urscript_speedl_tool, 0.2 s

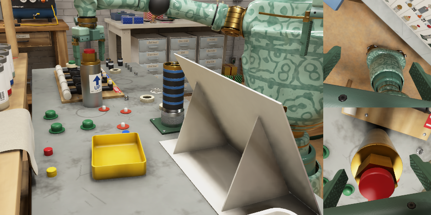R -261 252 1146, 0 100 1, 63 0 78, 100. L 365 125 658, 0 100 0, -76 0 65, 110. Base. Camera 430, 1 36 93, 100 -1 0

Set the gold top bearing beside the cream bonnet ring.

speedl(in_tool([-0.005, -0.001, -0.185, -0.04, 0.02, 0.00]), a=5) # right
rq_move(24) # right
speedl(in_tool([0.000, 0.000, 0.000, 0.00, 0.00, 0.00]), a=5) # left
rq_move(0) # left
set_base([0.000, 0.000, 0.00])
